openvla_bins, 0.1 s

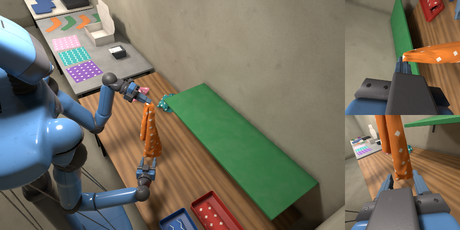R -130 250 1334, 6 -54 84, 100 6 -3, 55. L -125 -69 1258, 86 48 16, -44 54 72, 2. Base. Camera 1348, 2 -70 -72

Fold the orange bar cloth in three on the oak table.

124 123 133 134 128 127 141 127 125 131 128 122 122 0 128 128 128
